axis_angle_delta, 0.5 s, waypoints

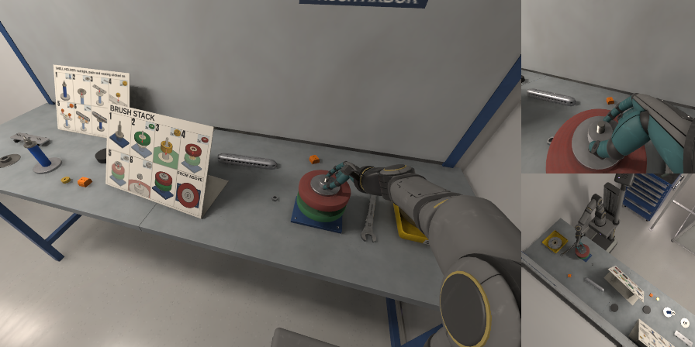R 526 121 160, 7 62 -78, 100 -8 2, 23, tips 14 14 104, 14 61 106, 5 38 53. Base. Head 16 43. Camera 20 181 625, 71 20 -68, 27 -96 0

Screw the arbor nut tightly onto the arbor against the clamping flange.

position: 0.2 0.4 3.0; rotation: -0.99 0.08 -0.11 4.1; gripper: 3.7; thumb: -0.1 -1.0 0.0; index: -0.1 1.2 0.0; middle: 0.0 -0.2 0.7
base: 0.0 0.0 0.0
head: -0.2 0.0
